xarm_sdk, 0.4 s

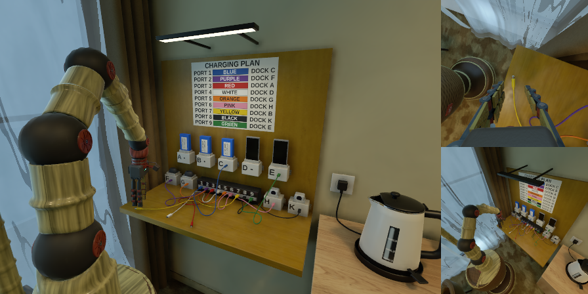R 475 273 57, -3 7 -100, 93 36 -1, 49. Base. Camera -181 -457 552, 87 42 -26, 43 -90 0
arm.set_servo_cartesian([475.2, 273.2, 56.7, -179.7, -4.1, 110.8])
arm.set_gripper_position(319)
base.move(0.0, 0.0, 0.0)

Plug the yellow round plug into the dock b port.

arm.set_servo_cartesian([476.6, 272.7, 53.5, -179.9, -4.5, 110.7])
